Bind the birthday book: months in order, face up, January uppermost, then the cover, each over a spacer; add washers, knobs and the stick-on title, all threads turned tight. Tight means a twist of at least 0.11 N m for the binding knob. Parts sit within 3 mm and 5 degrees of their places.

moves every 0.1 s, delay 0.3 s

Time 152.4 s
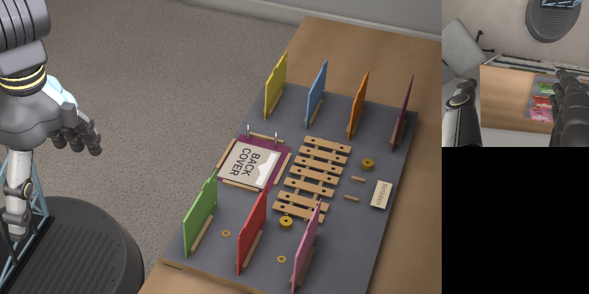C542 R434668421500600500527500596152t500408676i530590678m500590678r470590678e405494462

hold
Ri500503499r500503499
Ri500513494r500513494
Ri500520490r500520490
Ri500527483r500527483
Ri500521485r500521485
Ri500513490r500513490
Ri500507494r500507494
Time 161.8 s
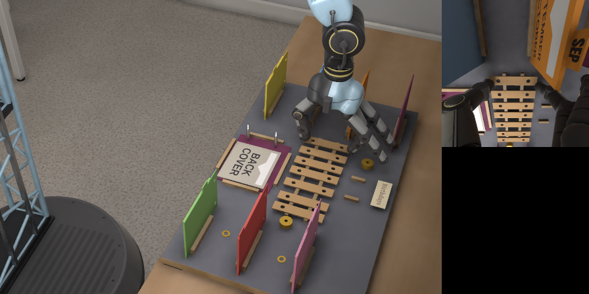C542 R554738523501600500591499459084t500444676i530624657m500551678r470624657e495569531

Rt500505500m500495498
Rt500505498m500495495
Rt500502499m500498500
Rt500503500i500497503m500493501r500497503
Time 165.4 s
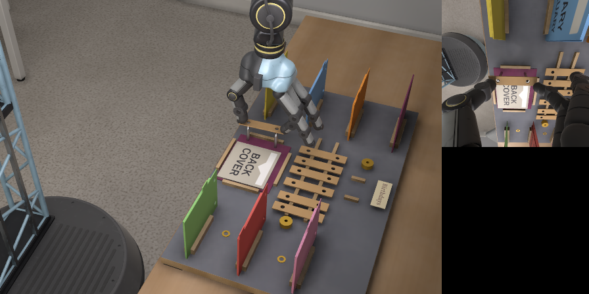C542 R518727526499600497592500461076t500448676i530611667m500547675r470611667e490546535

R500518500
R500517500
R500515500t500504500m500494499
R500511500t500501500m500498500
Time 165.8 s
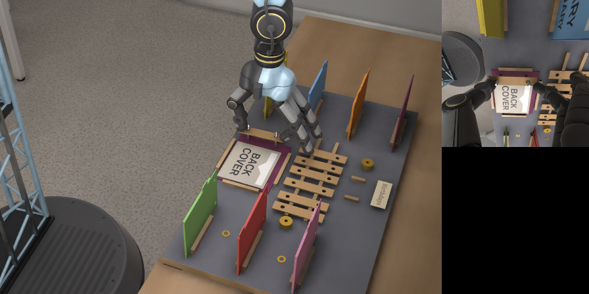C542 R518733526498600496592500461076t500448676i530611667m500547675r470611667e492551535

R500506500t500499500m500500501
Rm500501502
Rt500499500m500502502
Rt500498500m500502502
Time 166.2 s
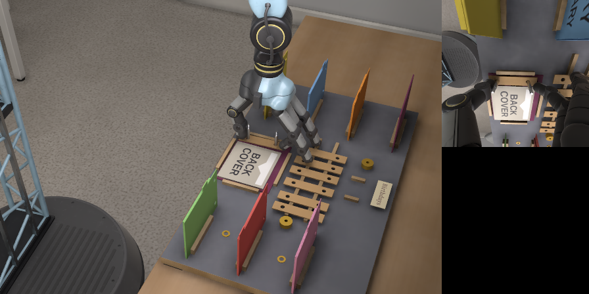C542 R518739526498600496592500461076t500448676i530611667m500547675r470611667e493556535

Rt500496500m500503501
Rt500494500i500504497m500505501r500504497
Ri500509494r500509494
R500495500t500497500i500510492r500510492
R500486500t500499500i500507494m500501500r500507494
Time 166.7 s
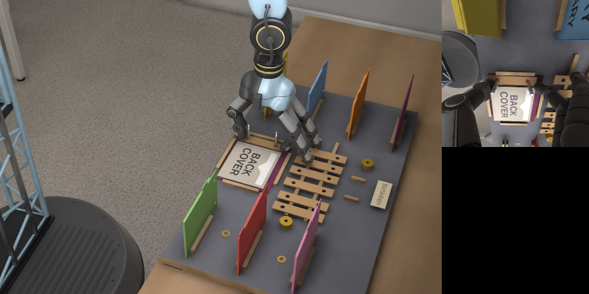C542 R518739526498600496592500461081t500446676i530611667m500550678r470611667e493557535

R499475499500500499500i500504496r500504496
R498466497500499499500t500501500i500503497r500503497
R498464491499495497500t500496500i500506495m500505500r500506495
R496470484497490495500t500492500i500503497m500508500r500503497
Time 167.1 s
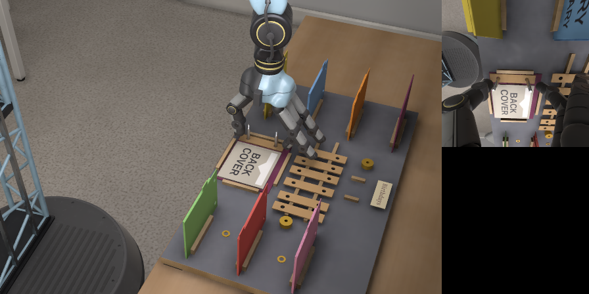C542 R518737526498600496592500461089t500442676i530619662m500554678r470619662e493555535

R494476477496487493500t500489500i500505496m500511500r500505496
R493477473495485492500t500488500i500504497m500511500r500504497
R493476469495483491500t500488500m500511500
R492476470494483491500t500488500m500511500
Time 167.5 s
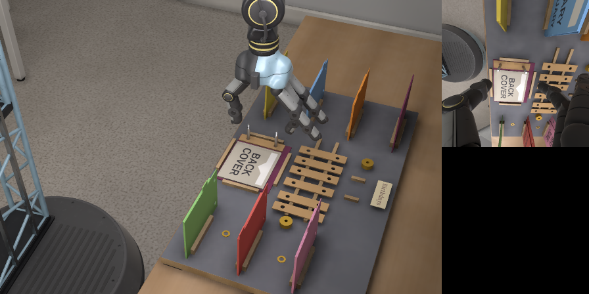C542 R517722522505600494595494470099t500437676i530621660m500560679r470621660e489542534

R493477470494483491500t500490500m500511500
R493478471494483491500t500488499m500511499
R493479470494484492500t500489500m500511499
R492481470493484492500t500493501m500511499
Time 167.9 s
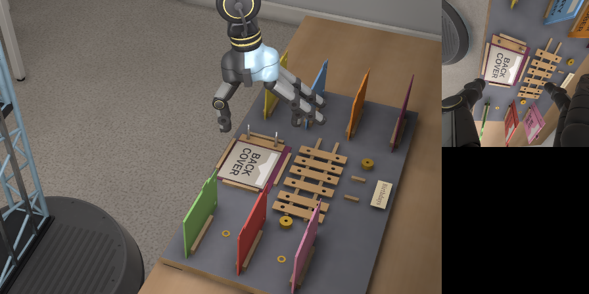C542 R514713510519598489598480493127t500423676i530624658m500574679r470624658e485532531

R493484471492484493500m500508500
R493489473491484494500t500497500e502502509
R494492473490484494500t500496499
R493495474489485495500t500496499
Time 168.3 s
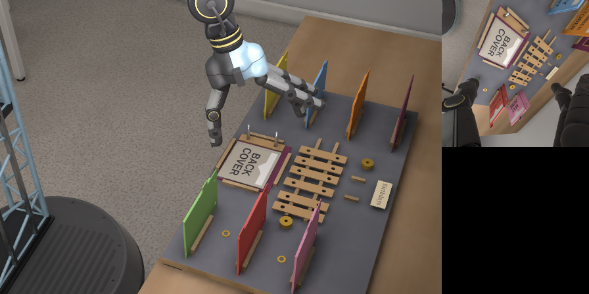C542 R512704497534593487593469518152t500412677i530624658m500589678r470624658e482526528

R494496474488485495500
R494498475487485495500
R494500475486486496500
R495502475486487496500
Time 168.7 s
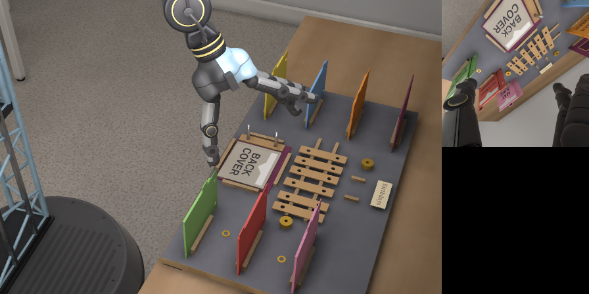C542 R510701486544588483584466543152t500408676i530624658m500591678r470624658e483528531

R495504476486487496500
R494505476485487496500
R494505477485487496500
R495505477485487496500
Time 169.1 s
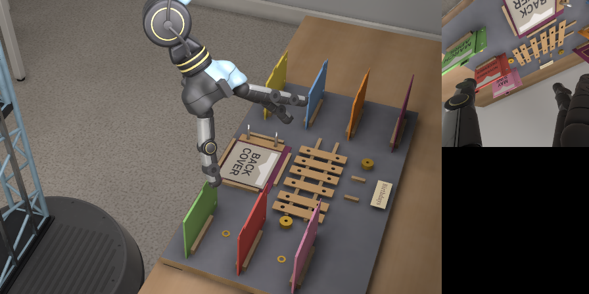C542 R508701477552583478573471562152t500407676i530624658m500591678r470624658e487538537

R494505477485487496500
R494505476485487496500
R495506478486487497500
R497508480488489497500
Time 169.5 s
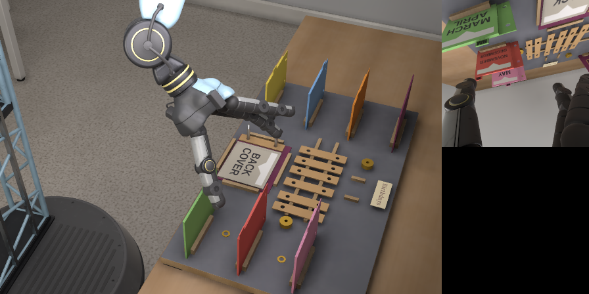C542 R506703467562574473556483581152t500407676i530624658m500591678r470624658e492553541

R500511483491492497500
R503515488494495498500
R504513493
hold
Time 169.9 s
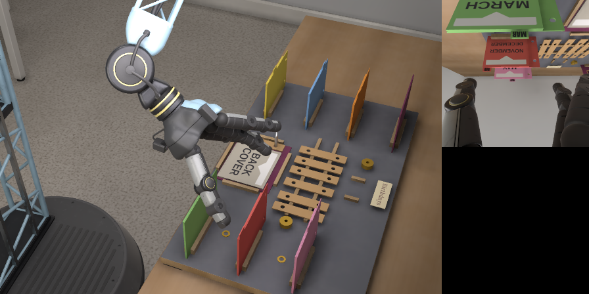C542 R504705458570566472540497592152t500407676i530624658m500591678r470624658e495569541

R500501499499500499500
hold
R499500500500500500500
hold
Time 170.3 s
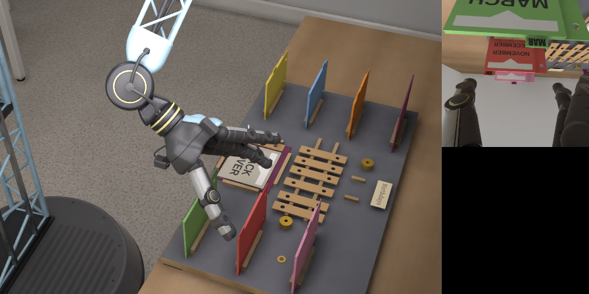C542 R506709455571564472537500593152t500407676i530624658m500591678r470624658e496577540

hold
R502508499
R504516498
R505524498
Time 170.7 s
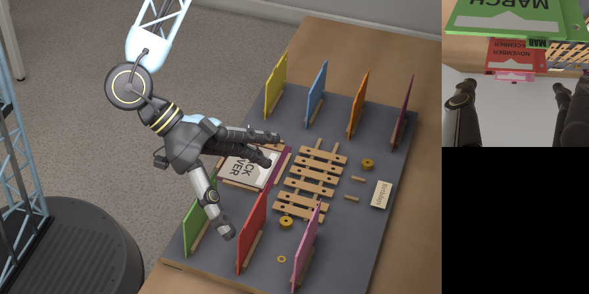C542 R506709455572564471537500593152t500407676i530624658m500591678r470624658e496578540

R506526498
R504524499
R503518499
R502510499
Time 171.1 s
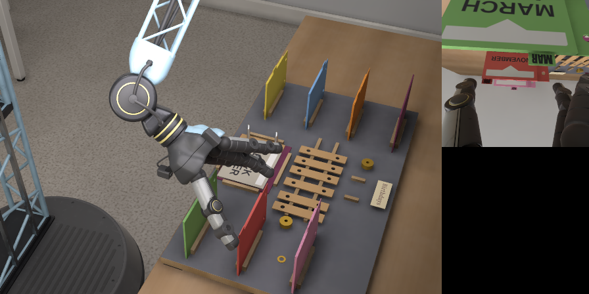C542 R507716455572564471537500593152t500407676i530624658m500591678r470624658e496582539

hold
R500500500
hold
hold
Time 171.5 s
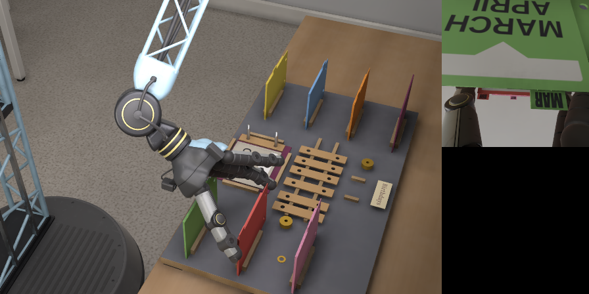C542 R508722454572564471537500593152t500407676i530624658m500591678r470624658e496589537

Rt500504500m500496500
Rt500505500m500495500
Rt500505500m500496500
Rt500504500m500496500
Rt500504500m500496500
Rt500501500m500499500
Rt500502501i500500499m500495502r500500499
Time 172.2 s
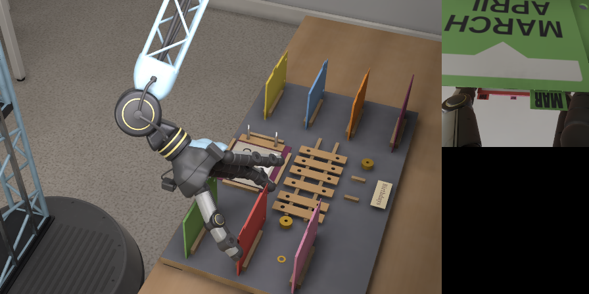C542 R508722454572564471537500593149t500413676i530624658m500585678r470624658e496589537

Rt500505502i500497503m500489503r500497503
Rt500508503i500493506m500487504r500493506
Ri500492506r500492506
R500495500t500509503i500491507m500488503r500491507
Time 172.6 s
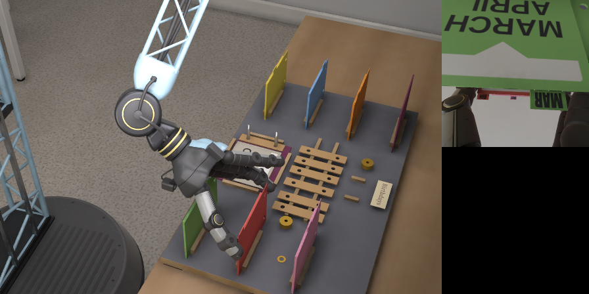C542 R508722454572564471537500593148t500413676i530623659m500584678r470623659e496589537

R500486500t500509502i500493505r500493505
R500477501i500494504r500494504
R501472503501500501500
R503476508502501504500i500496502m500487503r500496502e500470514
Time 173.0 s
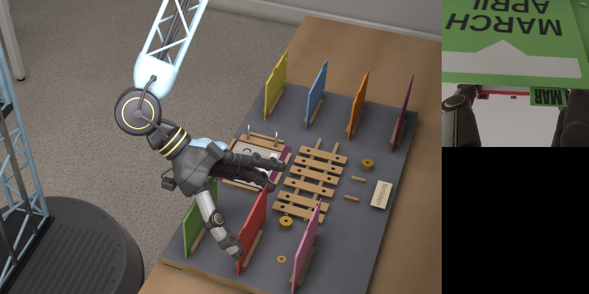C542 R508721454572564471537500593145t500414677i530613667m500583679r470613667e496588537

R507485514502503509500i500496502r500496502
R510493521503504513500i500495503r500495503
R513496527504505516500i500494503r500494503
R514498530505506518500
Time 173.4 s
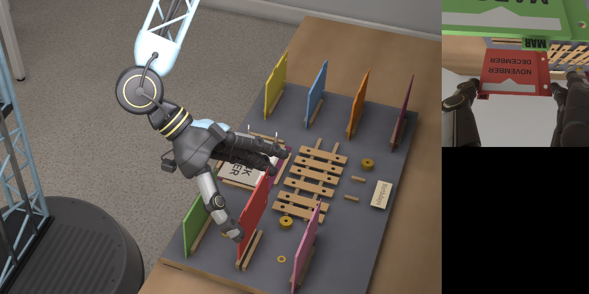C542 R509712455570566472537500593145t500415676i530607671m500583679r470607671e496578540

R515499531505506519500
R515499532505506520500i500497501r500497501
R515498531505506520500i500496501r500497501
R514498529505506519500i500496501r500496501e488455476
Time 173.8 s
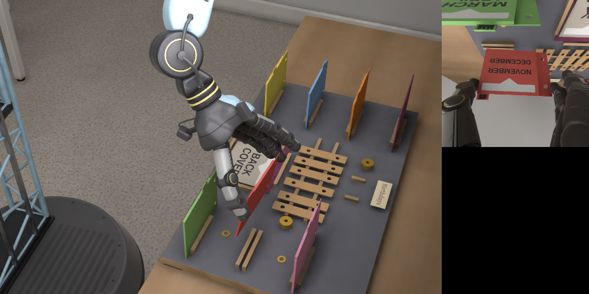C542 R513711465554579471543503590145t500414676i530600674m500583679r470600674e494562551

R512498524504505516500e489463462
R511499521503505514500
R511499519503504513500
R511499518504504512500
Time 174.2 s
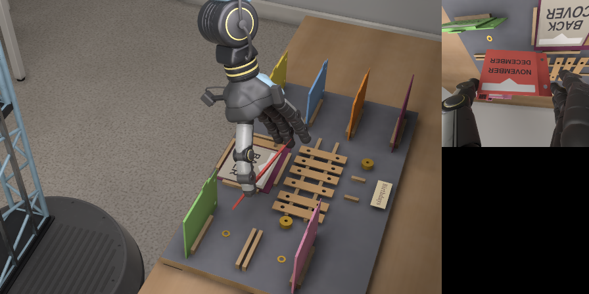C542 R518711479526593474549511586145t500414676i530595676m500583679r470595676e490545549

R512499519504504512500e488493438
R512500522505505514500e491503449
R512502527506505517500e495514455
R511503527508505518500
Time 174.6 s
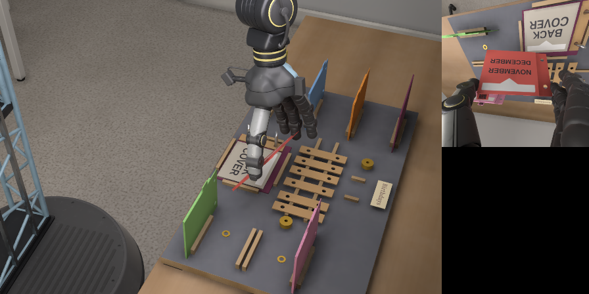C542 R522711486510596475551517584145t500415676i530594676m500583679r470594676e486535529

R510504524509504518500
R507506522510503518500
R504508520511502517500
R501510517513501517500
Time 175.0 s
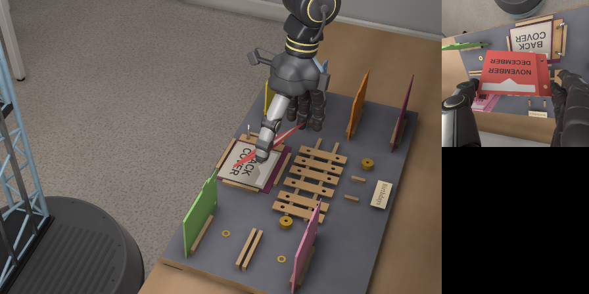C542 R526711498484597483552523582145t500415676i530594676m500583679r470594676e484539512

R499511512514500516500
R496513509515499515500
R494514506515498513500
R492515504516498512500
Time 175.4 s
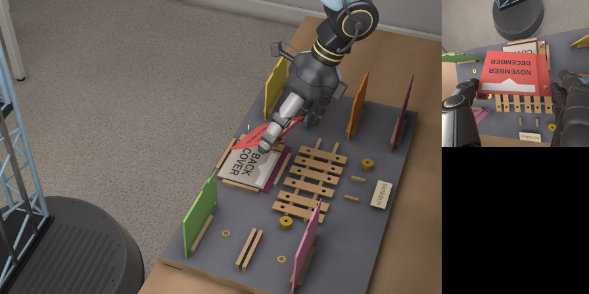C542 R527714506461592498548522585145t500415676i530594676m500583679r470594676e485554502

R491516502516497512500
R491517502515497512500
R492519503514498511500
R493519503511499509500
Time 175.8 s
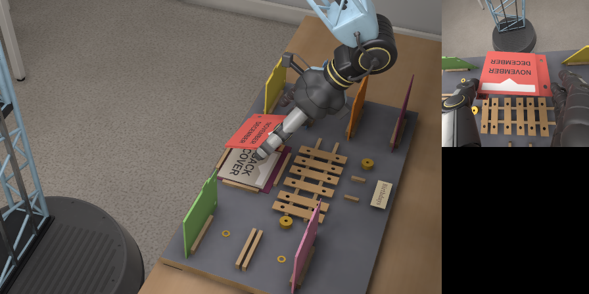C542 R525718508446584513543514589145t500415676i530594676m500583679r470594676e485573494

R494520501507499506500
R497516501504499503500
R499510501
hold
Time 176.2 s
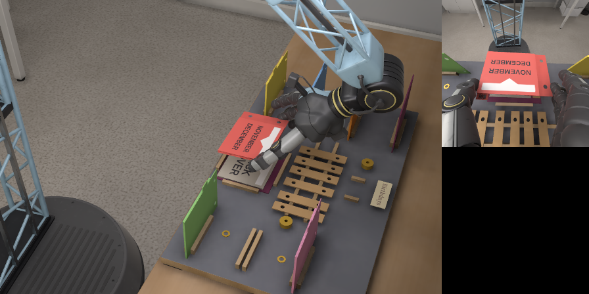C542 R521725509434571526538502592145t500415676i530594676m500583679r470594676e484594492

hold
hold
R500503500
R500506499
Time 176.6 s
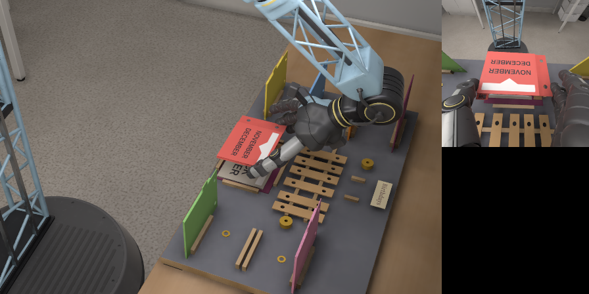C542 R521729510432568528538500593145t500415676i530594676m500583679r470594676e484602494

R499508499
R500507500501500500500
R500507500
R500506500
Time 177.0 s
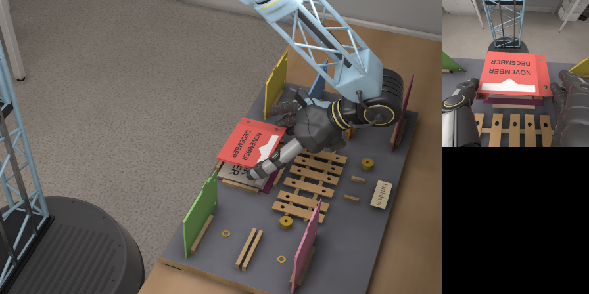C542 R521731509432568528538500593145t500415676i530594676m500583679r470594676e484603494

R499504500
hold
R500500500
hold
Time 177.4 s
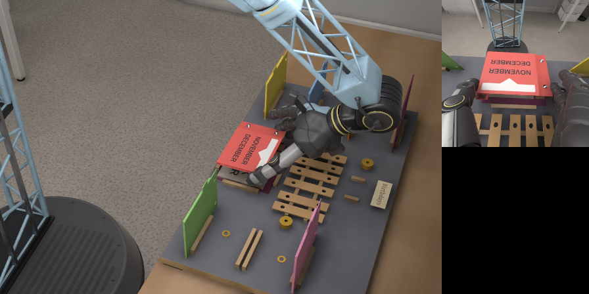C542 R521734509432567528538499593145t500415676i530594676m500583679r470594676e484607495

hold
R500501500499500497500t500507502m500491502
R499502500497500494500t500505502i500502500m500494502r500502500
R499502500496500491500t500504501i500505498m500495501r500505498
R498503501495501489500t500503501i500508497m500496501r500508497
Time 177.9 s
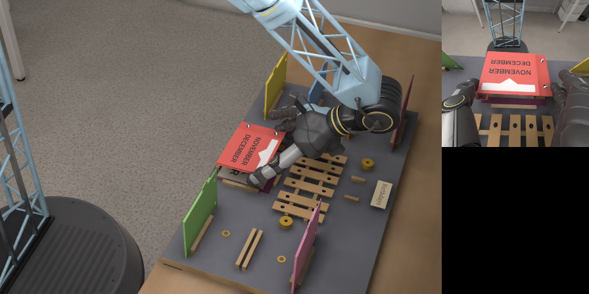C542 R521734509432568528538499593145t500415676i530594676m500583679r470594676e483607495

R498504500495501487500i500509495m500496501r500509495
R498504500495500487500t500502501i500509495m500497501r500509495
R498503500495500487500i500508495r500508495
R498503501495500488500t500502501i500508495r500508495
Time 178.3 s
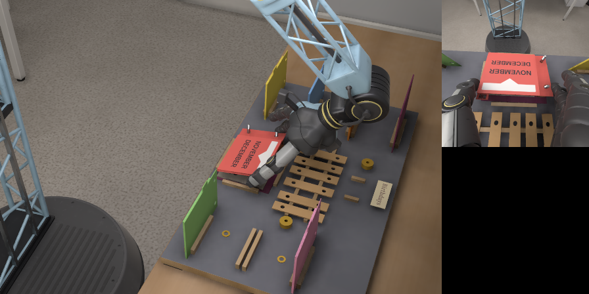C542 R520736510442577524538500592146t500415676i530601673m500584678r470601673e484597492

R499502501496500490500i500506496r500506496
R499502501497500493500t500501500i500503498m500498500r500503498
R499502500498500496500i500498501m500499500r500498501
R500502500t500499500i500496502m500501500r500496502
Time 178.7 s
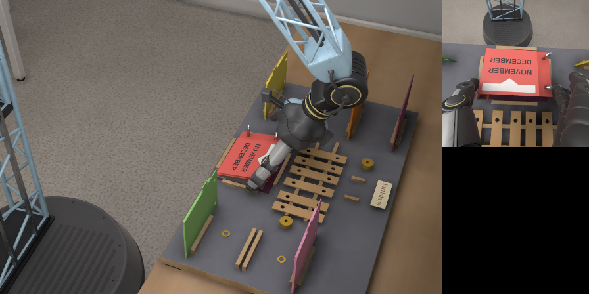C542 R520737510456588519538499592147t500414676i530611667m500584678r470611667e483584488

R500502500i500497502r500497502
Rt500499500m500501500
Rt500499500
Rt500498500m500502500
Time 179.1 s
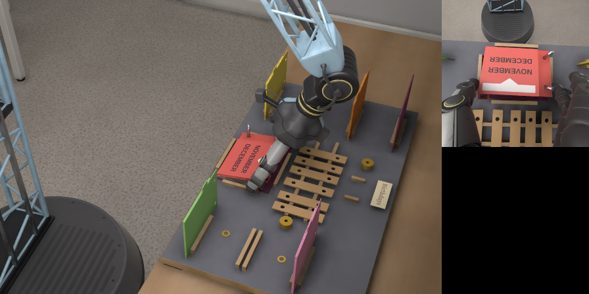C542 R520738510460590517538500592149t500413676i530610668m500585678r470610668e483580488

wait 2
R502491499
R505481498
R507468497499503499500i500505497r500505497
R506461497498506499500i500516488m500497500r500516488
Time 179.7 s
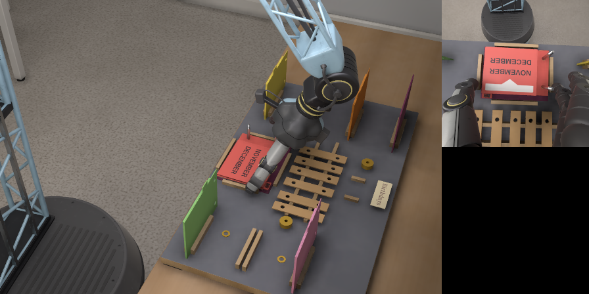C542 R520738510460590517538500592152t500411676i530609669m500588678r470609669e483580488

R506459498497510499500t500504500i500514489m500494500r500514489
R504465499497514499500t500508500m500491500e492466495
R505474501496517499500t500510500m500490500e494474497
R508482502495518498500t500509499m500490500e497480501
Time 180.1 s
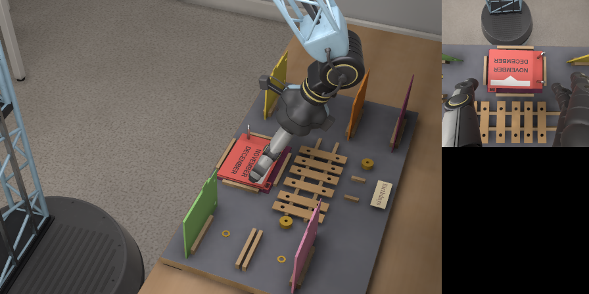C542 R522730509461591517540500591152t500410676i530612667m500588678r470612667e482570488

R512488503495518498500t500508499m500490500
R513492504495518498500t500507500m500490500
R514494503494518498500t500507500m500489500
R514496504494518497500t500507500m500489500
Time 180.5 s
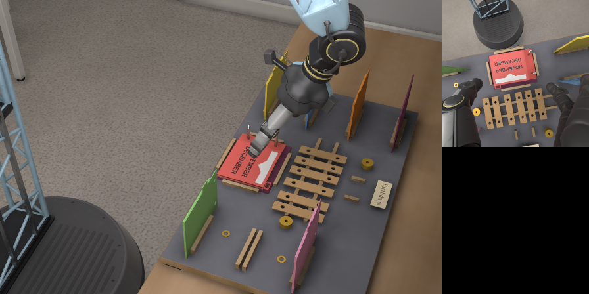C542 R525716509468593519560504580131t500421676i530624657m500575678r470624657e480558487

R515497505494518497500t500508500m500489500
R516497504495518497500t500508500m500495500
R516498504495518498500t500509500m500495500
R516499504494518498500t500509500m500496500
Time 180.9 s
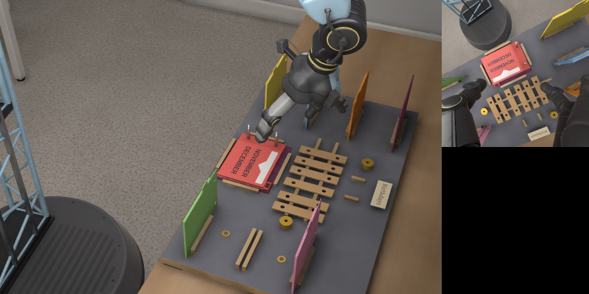C542 R530714510475595519577508563112t500428676i530624657m500563678r470624657e480553491

R516500505494518497500t500509500m500497500
R516500506494518497500t500499500i500499501m500496500r500499501
R515501504494518497500t500499500i500495505m500494500r500495505
R515501504494518497500t500500499i500501500m500500501r500501500
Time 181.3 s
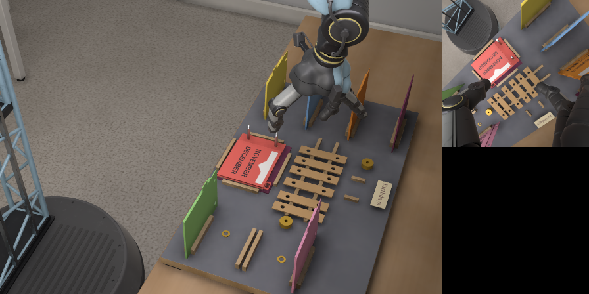C542 R537713512483597517592509538093t500438676i530624657m500554678r470624657e483550497

R515503505494518497500t500505499m500502500
R515504505494518497500t500505500
R513507505495518497500t500502500i500499500m500496499r500499500
R512509504495518497500t500502500i500501499m500501500r500501499
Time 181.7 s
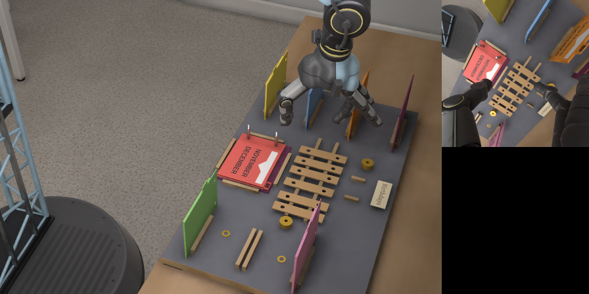C542 R544713514491599512599508512087t500440676i530623659m500550678r470623659e485549506

R508514503494517497500i500503497r500503497
R506519503494516497500i500503497r500503497
R503527502495514498500i500504496m500501500r500504496
R501532500496512498500i500505496
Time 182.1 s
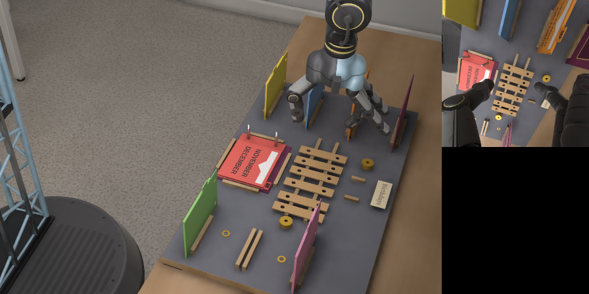C542 R549715516496600507599505489083t500444676i530621660m500550678r470621660e488550516

R499530499i500503497
R499523500499502499500i500503497
R500512500i500501499
hold
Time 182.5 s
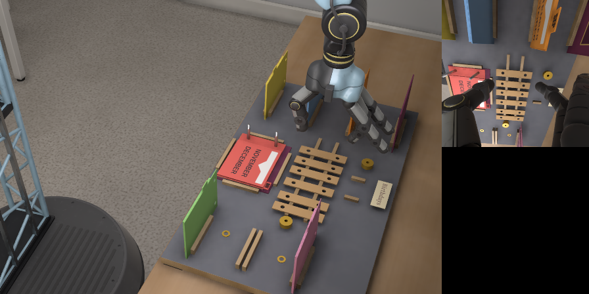C542 R551724516500600501594501467085t500444676i530621660m500552678r470621660e492557525

hold
hold
hold
R500507500500501500500
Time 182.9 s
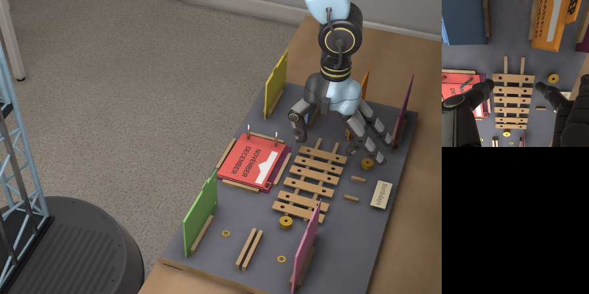C542 R551732516501600499593499463085t500445676i530625657m500553678r470621660e493563526

R500513500
R500515501
R501510500
R500505500
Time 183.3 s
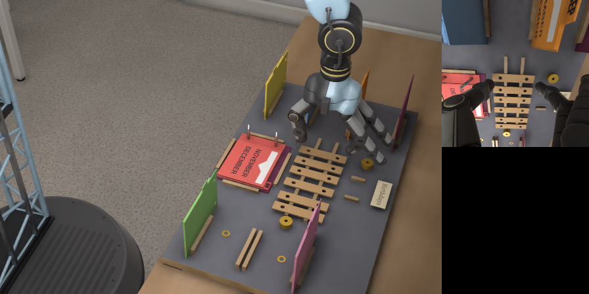C542 R551733516501600499593499463085t500445676i530625657m500553678r470621660e493563526

hold
hold
Rt500502500m500498500r500504497
Rt500505500m500495500
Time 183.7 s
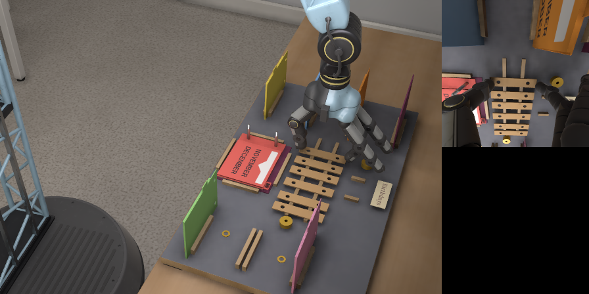C542 R551738516501600499593499463085t500445676i530625657m500553678r470621660e494568526

Rt500505500
Rt500505500m500495499
Rt500505498m500495496
Rt500505496m500495494
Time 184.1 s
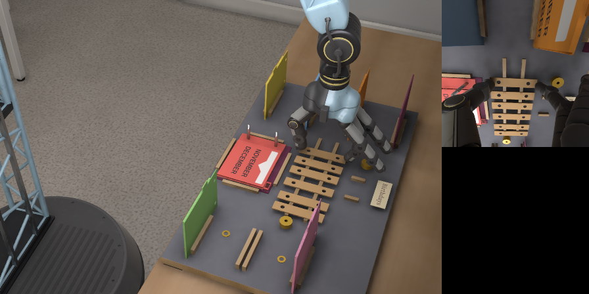C542 R551738516501600499593499463083t500445676i530625657m500552678r470623659e494568526

Rt500503500i500498502m500495501r500498501
Ri500494505m500494503r500494505
Ri500493506m500493503r500493506
Rt500506499i500494505m500491497r500494505
